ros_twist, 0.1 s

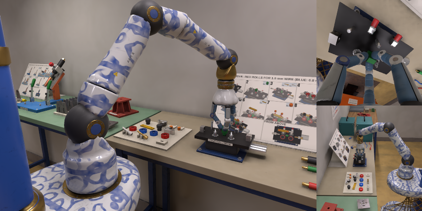R 499 -240 89, -1 -2 -100, -1 -100 2, 10, tips 0 -11 146, 12 7 146, -12 7 146. Base. Camera -300 -450 389, 82 52 -26, 53 -85 -2

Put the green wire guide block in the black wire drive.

twist: {linear: {x: -0.001, y: 0.000, z: -0.024}, angular: {x: 0.00, y: 0.00, z: 0.00}}
gripper: {position: 0.000}
thumb: {thumb_x: 0.000, thumb_y: 0.000, thumb_z: 0.000}
index: {index_x: 0.000, index_y: 0.000, index_z: 0.000}
middle: {middle_x: 0.000, middle_y: 0.000, middle_z: 0.000}
cmd_vel: {linear: {x: 0.000, y: 0.000}, angular: {z: 0.00}}
